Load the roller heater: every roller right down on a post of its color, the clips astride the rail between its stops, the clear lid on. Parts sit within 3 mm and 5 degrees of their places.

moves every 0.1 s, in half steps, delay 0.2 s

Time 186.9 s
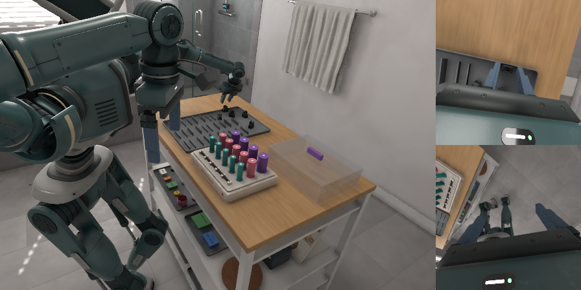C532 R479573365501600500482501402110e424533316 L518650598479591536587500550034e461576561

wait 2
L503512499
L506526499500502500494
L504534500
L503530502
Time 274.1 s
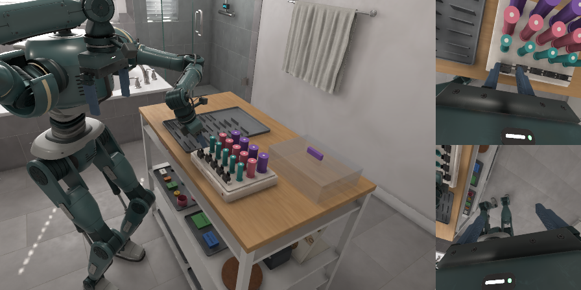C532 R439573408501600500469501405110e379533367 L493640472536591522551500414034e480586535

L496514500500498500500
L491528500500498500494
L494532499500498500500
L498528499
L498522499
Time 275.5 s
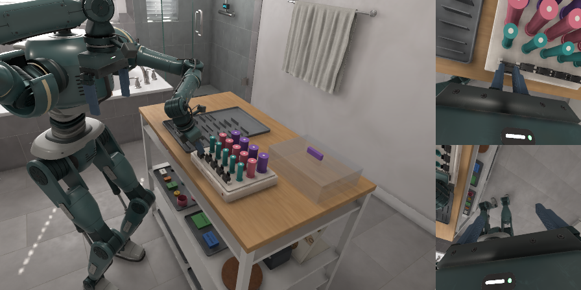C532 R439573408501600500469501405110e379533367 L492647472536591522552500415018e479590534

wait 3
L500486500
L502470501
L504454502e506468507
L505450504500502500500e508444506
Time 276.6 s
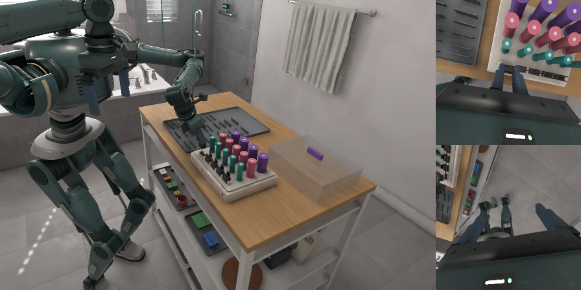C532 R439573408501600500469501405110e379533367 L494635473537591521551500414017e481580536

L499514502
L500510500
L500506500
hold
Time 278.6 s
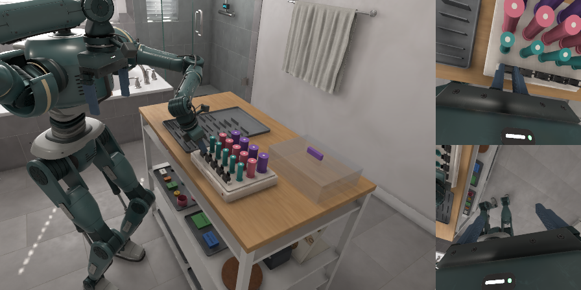C532 R439573408501600500469500405110e379533367 L494647473537591521550499414017e480587536

hold
L499510502
L499500502
hold
L497498501
hold
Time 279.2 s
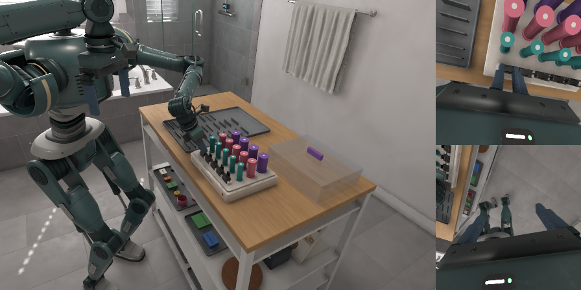C532 R439573408501600500469501405110e379533367 L494647473536591521550499414017e480587536

hold
L497498501502500501510
L497498501502500501509
hold
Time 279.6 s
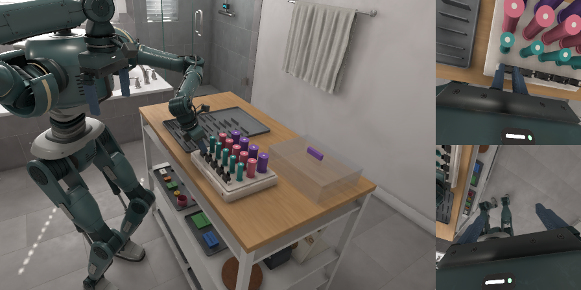C532 R439573408501600500469501405110e379533367 L494647473536591520550500413017e480587536

hold
hold
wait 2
L500488500e502486501
L502472501
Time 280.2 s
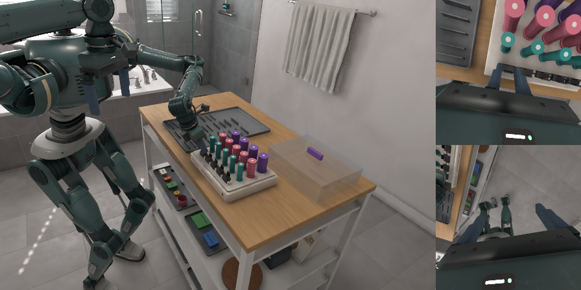C532 R439573408501600500469500405110e379533367 L494647473535591521550500413026e480587536

L503456503
L507446510499504502500
L518452528500512504500
L531460549503520508508
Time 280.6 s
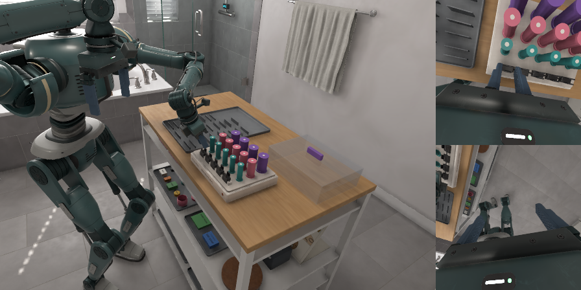C532 R439573408501600500469500405110e379533367 L494640474536591521550500413026e480583537

L540472566504528511500
L545478575501534512500
L547486581503536512500e484480594
L544492573503532512500
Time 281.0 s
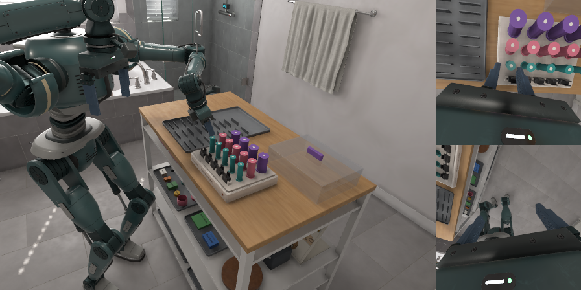C532 R439573408501600500469501405110e379533367 L502632485533593516534504406034e480578549

L534496555503524508500
L523498537500516504500
L510500518501508503500
L504500506
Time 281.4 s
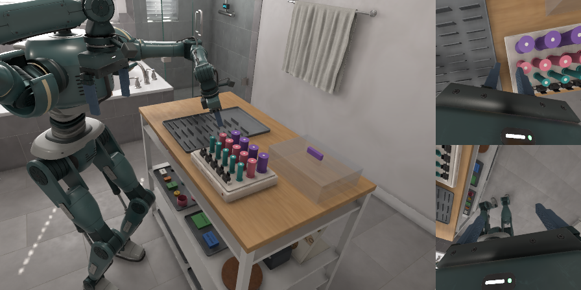C532 R439573408501600500469501405110e379533367 L510630499529595510513506401034e477576566

hold
hold
B501499500
B505495498
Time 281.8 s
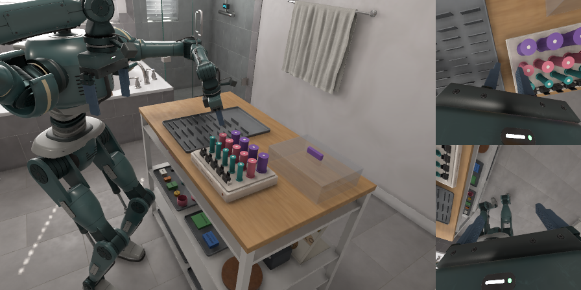C532 R439573408501600500469501405110e379533367 L511630500529595510511507401034e476576568

B513489494
B523481490
B531474487
B535469486
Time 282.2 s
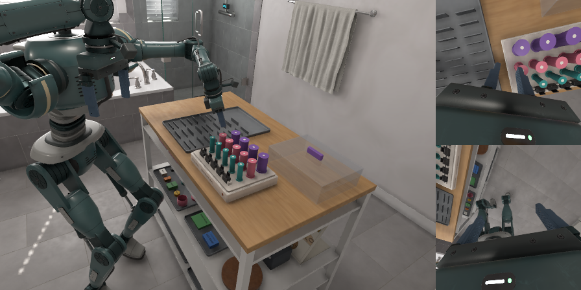C532 R440573404501600500468500405110e379533364 L513630495529595509510507401034e478575564

B537468485
B536469485
B532472486
B525478489
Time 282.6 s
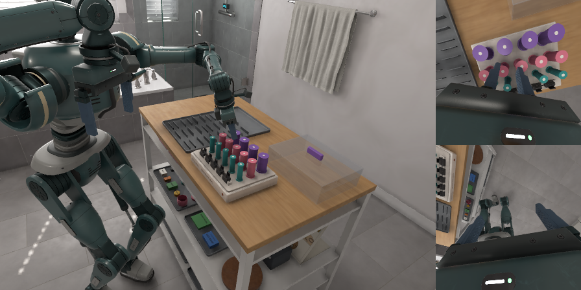C532 R447573383501600500464501407110e384533348 L524630471529595508505507400034e491576544

B517485493
B508493497
B507495497
B514491495
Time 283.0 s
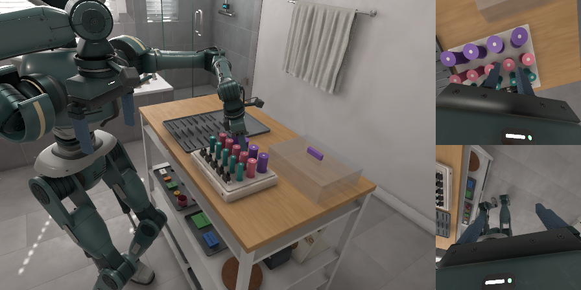C532 R451573369501600501461501408110e387533334 L530630455529595508502507400034e501575526

B525482490
B535475487
B542470484
B545468484
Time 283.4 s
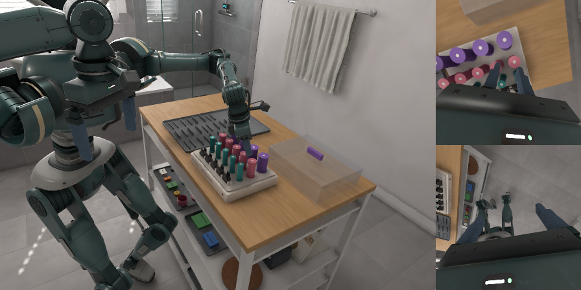C532 R454573358501600500459500409110e390533324 L536630442530595506500507400034e509576513

B542470484
B536475486
B527481490
B515489495
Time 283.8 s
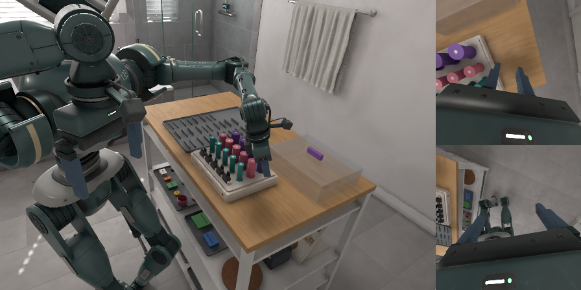C532 R461574338501600500455501411110e394533309 L546630418530595505495507400034e520576494

hold
hold
hold
hold
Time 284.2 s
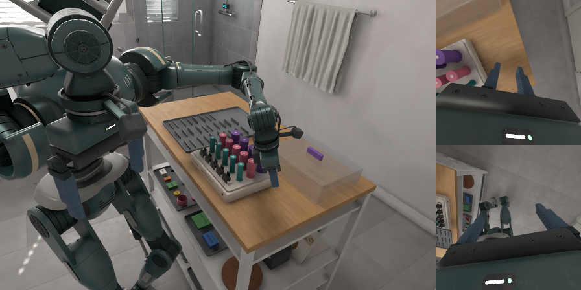C532 R463573331501600500454501411110e396533301 L549630410530595505494507400034e526576482

hold
hold
hold
L511502511501506502500
L524502527501514504500
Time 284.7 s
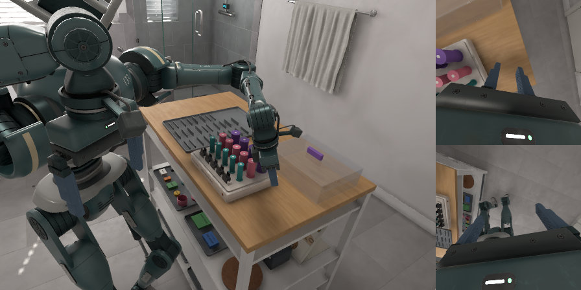C532 R463573332501600500454501411110e396533301 L549630411530595505494507400034e526575483

L541502548502524509500
L557504565503532511500
L567506576505536512500
L568506578505538512500
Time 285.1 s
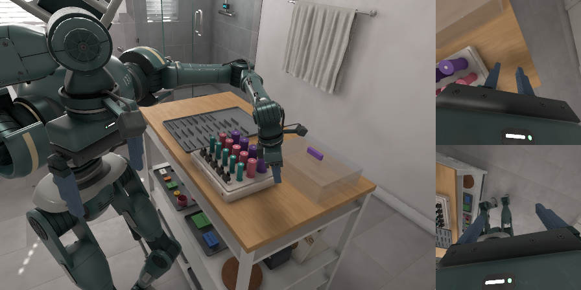C532 R463573332501600500454501411110e396533301 L555631418526597502481508402034e523576492

L569504576505538514500
L570504579505538514500e492496521
L569506576505538512500e495496511
L568504578505538512500e499496502
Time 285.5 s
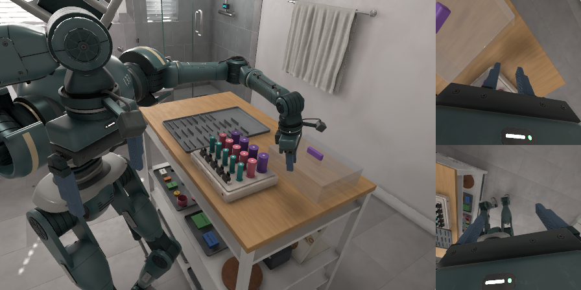C532 R463573332501600500454501411110e396533301 L568632433518598499457507410034e521576498

L568506578505538512500
L569504576505538512500
L565504573505538512500
L563504568505536512500
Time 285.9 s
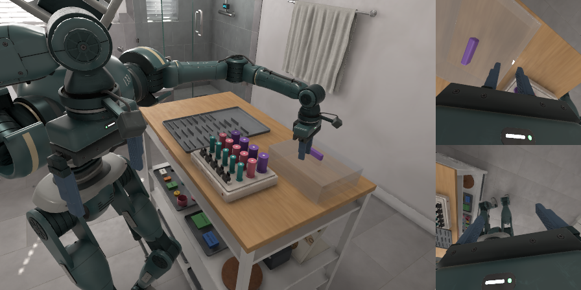C532 R463573332501600500454501411110e396533301 L584633450509600498433505426034e521576499

L548502554504528509500
L532502535503520505500
L516500517503512503500
L507500506502504501500
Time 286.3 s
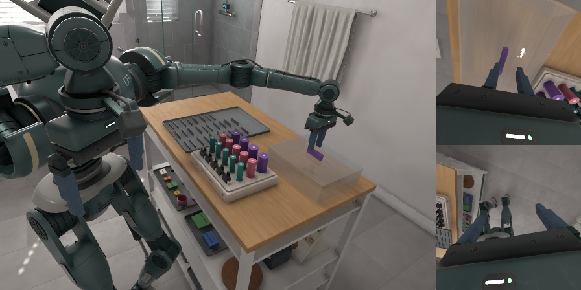C532 R463573332501600500454500411110e396533301 L596633464500600499417500444034e524577488

hold
L500500500
hold
hold
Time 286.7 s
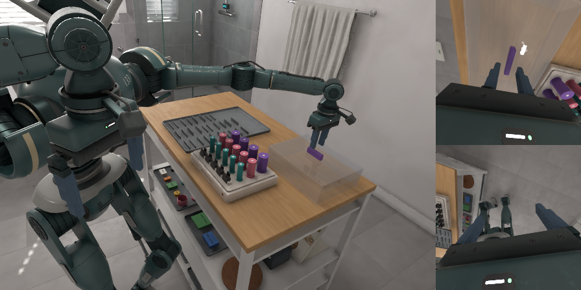C532 R463573332501600500454501411110e396533301 L599634466499600500414499449034e526577483

hold
L501512498500502500500
L500524494500502500490
L500530494
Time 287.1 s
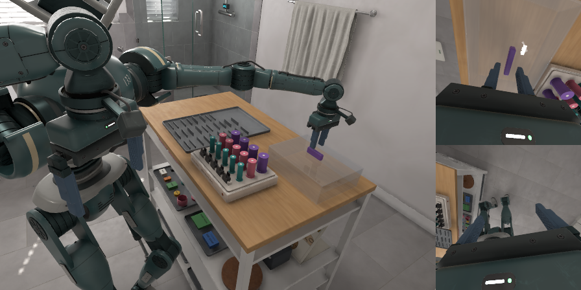C532 R463573332501600500454501411110e396533301 L598634466500600500414500449034e525577483

L501530496
L501522498
L501514498
L500506500
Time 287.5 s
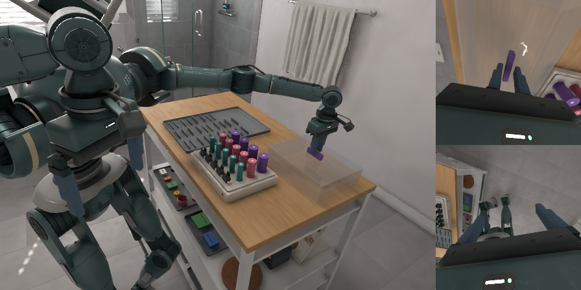C532 R463573332501600500454501411110e396533301 L598640465500600500414500449024e526580482

hold
hold
hold
L500500500501500498476
hold
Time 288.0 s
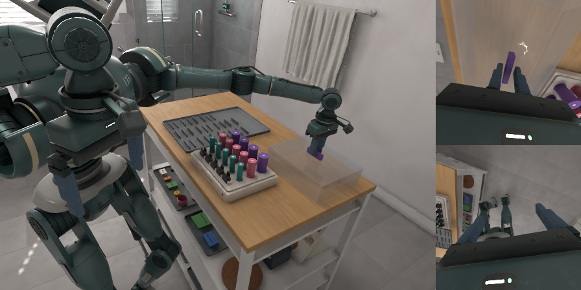C532 R463573332501600500454501411110e396533301 L598641465500600500414500449024e526581482

hold
hold
hold
hold
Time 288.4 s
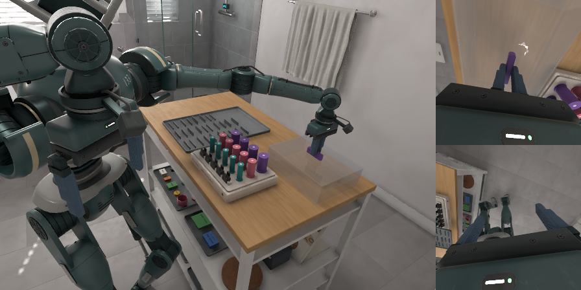C532 R463573332501600500454501411110e396533301 L599641465501600500414501449014e525580483

L500488500
L500474500
L498448499
L494428500
Re500498500 L485420500e495460528
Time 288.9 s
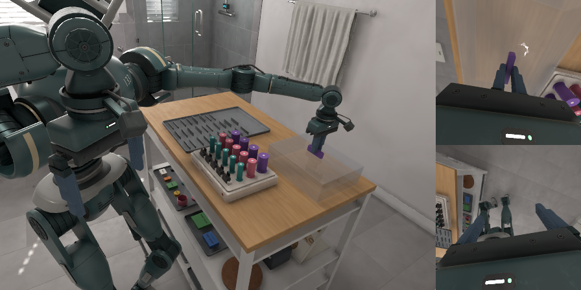C532 R463573332501600500454500411110e396533301 L598638465500600500414500449013e525579483

L473422499e491462541
L456426501e482468559
L442432499e476476566
L426438499e468482574
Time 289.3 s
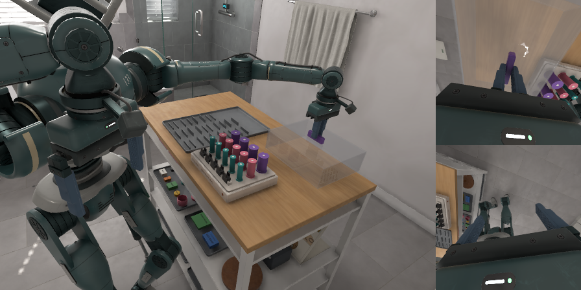C532 R463573332501600500454500411110e396533301 L594621465500600501414501449013e524572489

L416448498e465488571
L409458499e461490568
L405470500
L405478500
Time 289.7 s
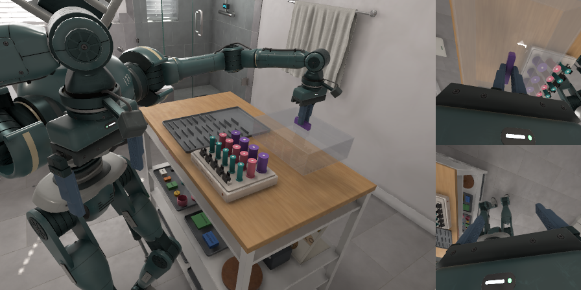C532 R463573332501600500454501411110e396533301 L578609465501600501414501449013e517568505

L405486500
L405494498
L405498498
L405504498
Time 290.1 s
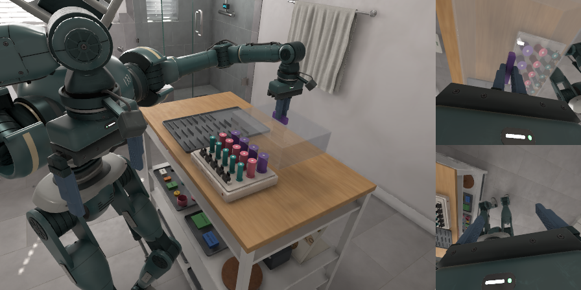C532 R463573332501600500454501411110e396533301 L557605465501600501414501449013e509568518

L405508500
L411510499
L419510499498500501500
L434510499
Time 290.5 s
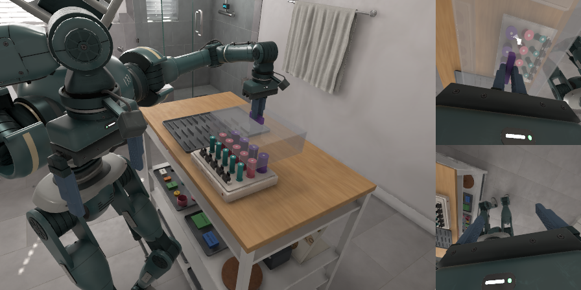C532 R463573332501600500454501411110e396533301 L537606465501600501414501449013e501571526

L449510499
L468510498
L482508499
L492504500
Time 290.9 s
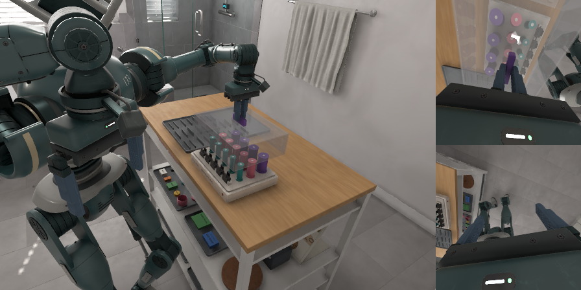C532 R463573332501600500454501411110e396533301 L524609465500600500414500449013e494572532

hold
hold
hold
hold
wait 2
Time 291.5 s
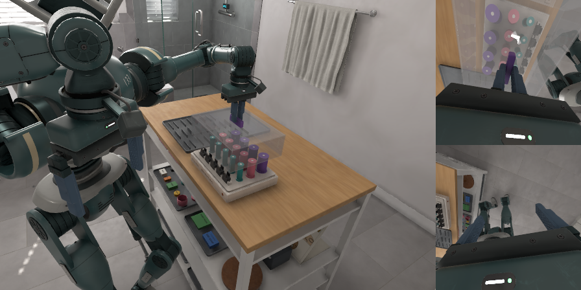C532 R463573332501600500454501411110e396533301 L522610465500600500414500449013e493573532

L499514496500502500500
L498532493
L497554495
L498566499
L498562501
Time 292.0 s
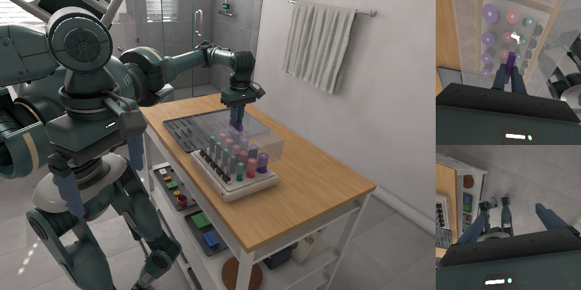C532 R463573332501600500454501411110e396533301 L522615464500600500413500450013e493573532

L498546499
L500524500
L500510500
L500502500
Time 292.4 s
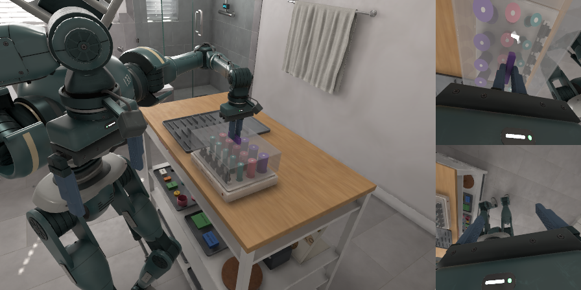C532 R463573332501600500454501411110e396533301 L522628464500600500413500450013e492575533

hold
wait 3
L500500500
L502502499
L502508499
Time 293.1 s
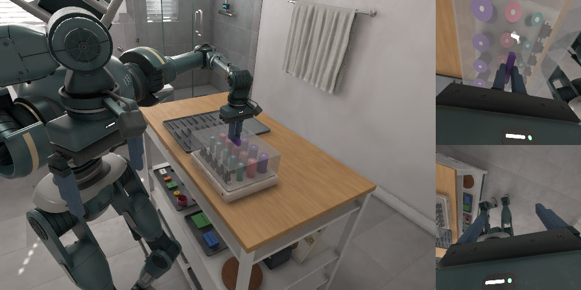C532 R463573332501600500454501411110e396533301 L522628464500600500413500450013e492575533

L500514500
L498518499498502499500
L500524500
hold
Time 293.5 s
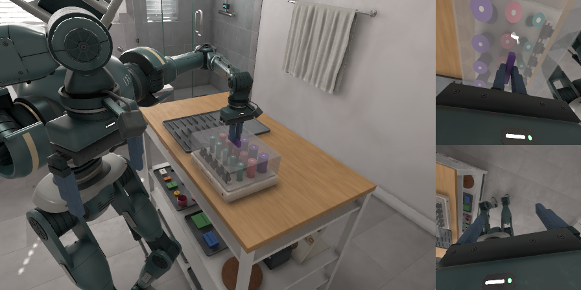C532 R463573332501600500454501411110e396533301 L522629464500600501413500450014e493575533

L499526502
hold
hold
L500508500
L500492500
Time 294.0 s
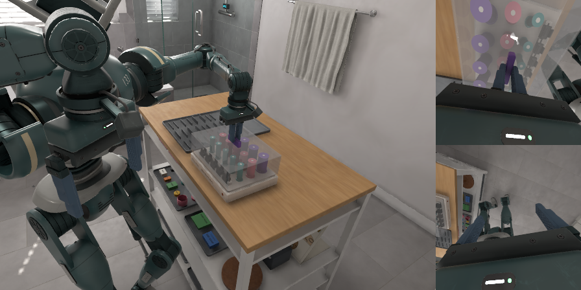C532 R462573331501600500454501411110e396533301 L522630464500600500413500450014e492575533

L501488502
L501488504
L499496504
L499502502
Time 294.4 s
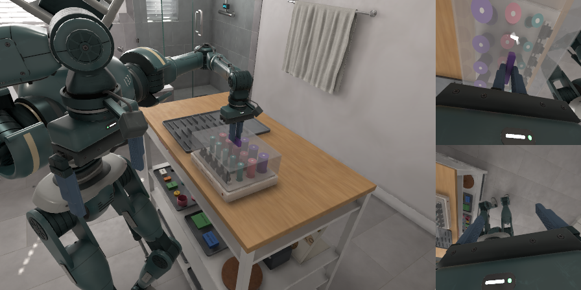C532 R463573332501600500454500411110e396533301 L523629464500600499413500451013e492575533

L500512500
L500518500
L498520499
L498520499
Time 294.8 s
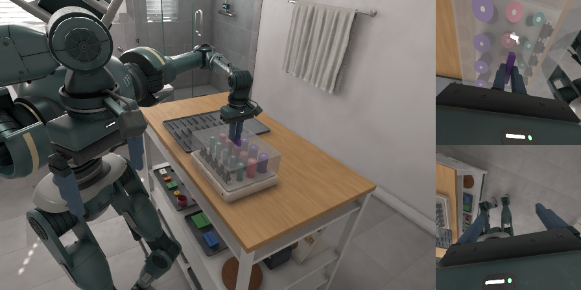C532 R463573332501600500454500411110e396533301 L523629465500600499413500451013e491575534

L500512500
hold
hold
hold
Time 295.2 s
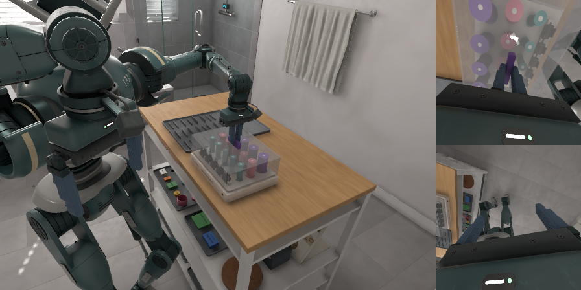C532 R462573332501600500454501411110e396533301 L522632465500600499413500450014e491575534

L500514500500500500527
hold
hold
hold
hold
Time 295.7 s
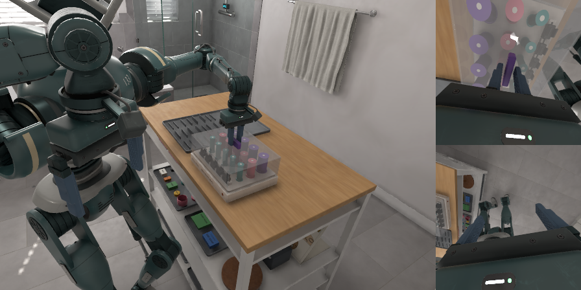C532 R463573332501600500454501411110e396533301 L523633465500600499413500450029e491575533

hold
hold
hold
L500486500
L500472500
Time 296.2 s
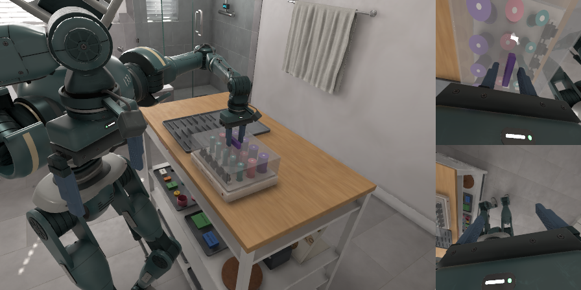C532 R463573332501600500454501411110e396533301 L522633465500600499413500450040e491575534

L499460498
L494454490
L483456469
Re500498500 L471460447e543486470
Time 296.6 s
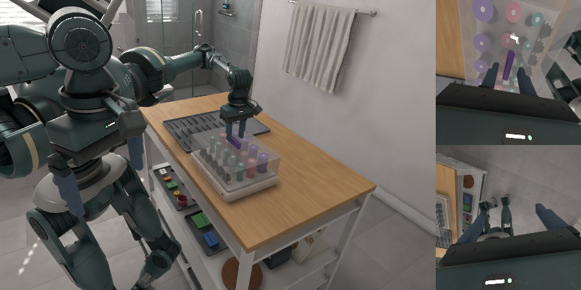C532 R463573332501600500454500411110e396533301 L522625464500600499413500451040e492575533

L463466430e555480457
L461472428
L466480441
L477486461
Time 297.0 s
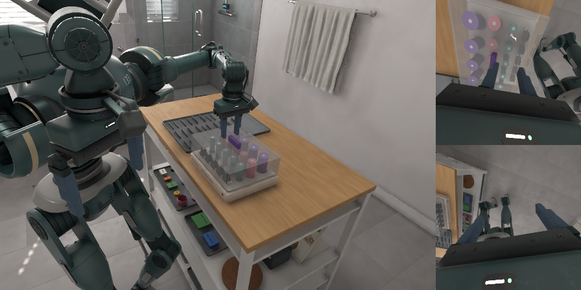C532 R463573332501600500454500411110e396533301 L514618451500600500413500451040e503571524

L489492480
hold
hold
hold
